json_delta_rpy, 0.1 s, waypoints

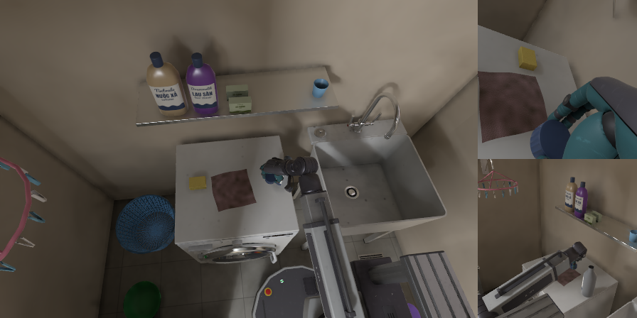R 185 -597 229, 0 0 -100, 80 -60 0, 38, tips 15 20 122, 24 72 123, 6 73 122, -8 28 64, -17 31 56. Camera 350 -155 1243, -3 -48 -88, -99 10 -2

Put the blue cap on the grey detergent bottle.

{"arm": {"position": {"x": -30.7, "y": -26.7, "z": 37.9}, "rotation": {"roll": 0.0, "pitch": 0.5, "yaw": -2.7}, "grip": 0.24, "thumb": {"thumb_x": 3.2, "thumb_y": 28.6, "thumb_z": -9.5}, "index": {"index_x": -2.4, "index_y": -17.9, "index_z": -4.0}, "middle": {"middle_x": -0.2, "middle_y": -13.4, "middle_z": -4.1}, "ring": {"ring_x": -0.2, "ring_y": 0.0, "ring_z": -0.8}, "little": {"little_x": 0.2, "little_y": -0.3, "little_z": 1.6}}}
